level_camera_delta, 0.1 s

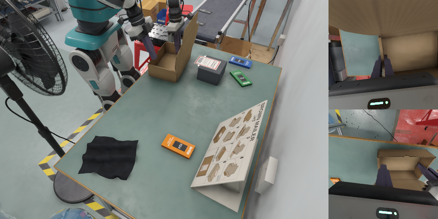R -50 559 826, 36 92 -13, 50 -8 86, 0. L 80 631 995, 13 99 -5, -39 0 -92, 9. Base. Camera 1390, 0 75 66, 100 0 0

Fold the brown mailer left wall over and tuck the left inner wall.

R505499511516510498500 L500500500500500500491 B500500500
